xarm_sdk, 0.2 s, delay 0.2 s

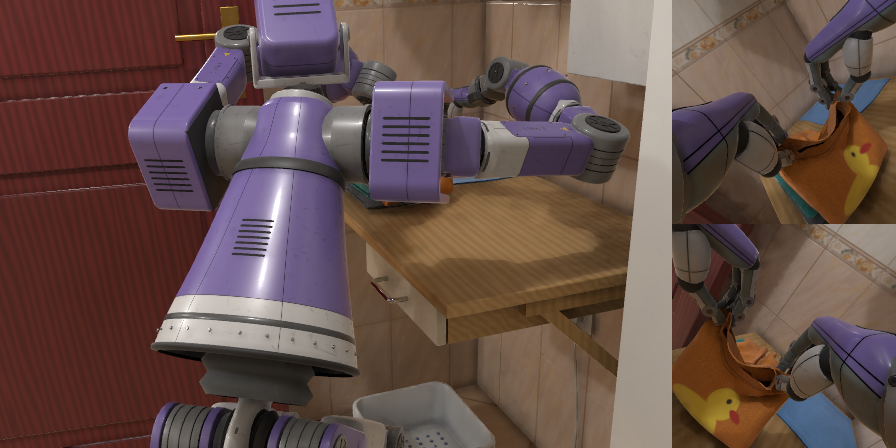R 589 -157 943, 24 33 -91, 54 74 40, 0, tips 16 43 122, 20 58 126, 3 57 125, -12 51 122. L 520 -64 951, 40 5 -91, -91 -10 -40, 0, tips 17 -44 121, 21 -59 125, 4 -56 124, -13 -53 122. Base. Camera -925 -355 1268, 91 27 -33, 27 -96 -5
right.set_servo_cartesian([589.0, -157.3, 942.8, 156.1, 0.0, 143.7])
right.set_gripper_position(0)
right.move_thumb(16.4, 42.9, 122.3)
right.move_index(20.3, 58.1, 125.8)
right.move_middle(3.3, 57.3, 125.5)
right.move_ring(-12.4, 51.1, 121.8)
left.set_servo_cartesian([520.1, -63.9, 950.6, -156.2, 0.2, -83.6])
left.set_gripper_position(0)
left.move_thumb(16.8, -44.4, 121.5)
left.move_index(20.8, -58.6, 125.1)
left.move_middle(3.9, -55.6, 124.2)
left.move_ring(-12.8, -53.1, 121.5)
base.move(0.0, 0.0, 0.0)

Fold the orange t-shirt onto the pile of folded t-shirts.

right.set_servo_cartesian([613.2, -135.9, 948.8, 155.1, 0.0, 142.1])
right.set_gripper_position(4)
right.move_thumb(17.4, 58.4, 115.6)
right.move_index(19.8, 43.2, 119.8)
right.move_middle(4.4, 51.1, 122.3)
right.move_ring(-12.4, 51.0, 121.8)
left.set_servo_cartesian([547.1, -41.4, 956.9, -155.2, 0.0, -82.5])
left.move_thumb(17.5, -58.0, 115.5)
left.move_index(20.7, -45.8, 120.1)
left.move_middle(4.3, -52.8, 122.2)
left.move_ring(-12.8, -53.9, 121.5)
base.move(0.0, -0.2, 0.0)
